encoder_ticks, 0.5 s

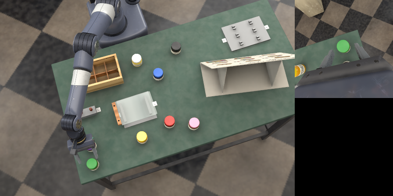R joints 28 66 31 18 54 146, 758 -305 93, 55 -1 -84, -1 -100 0, 68. Torso joints 480. Base. Camera 1105 -55 1652, -32 6 -94, 31 95 -5
2364,2797,2402,2252,2665,3712,68,480,0,0,2048

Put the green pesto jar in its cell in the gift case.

2356,2817,2368,2250,2667,3723,68,480,0,0,2048
